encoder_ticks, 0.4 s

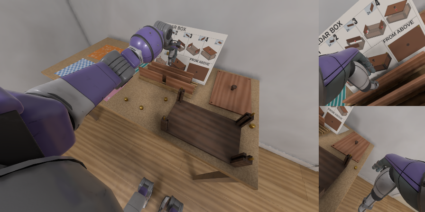R joints 97 97 -65 136 72 -66 45, 398 -328 249, 0 0 -100, 100 0 0, 96, tips 15 -12 123, 21 106 124, 4 106 125, -13 107 122. L joints 89 23 -38 45 39 -63 8, 729 264 133, 0 0 -100, -100 1 0, 23, tips 15 -28 125, 21 -66 125, 4 -66 125, -12 -67 122. Torso joints 443. Base. Head 29 54. Camera 145 35 517, 51 28 -81, 48 -88 0
3148,3150,1310,3598,2863,1302,2557,96,15,-12,123,21,106,124,4,106,125,-13,107,122,3066,2310,1612,2565,2497,1335,2137,23,15,-28,125,21,-66,125,4,-66,125,-12,-67,122,443,0,0,2048,2373,2666

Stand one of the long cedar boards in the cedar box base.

3143,3162,1304,3596,2863,1316,2548,96,15,-12,123,21,106,124,4,106,125,-13,107,122,3075,2294,1612,2521,2496,1362,2122,23,15,-29,124,21,-66,125,4,-66,125,-12,-67,122,443,0,0,2048,2374,2666
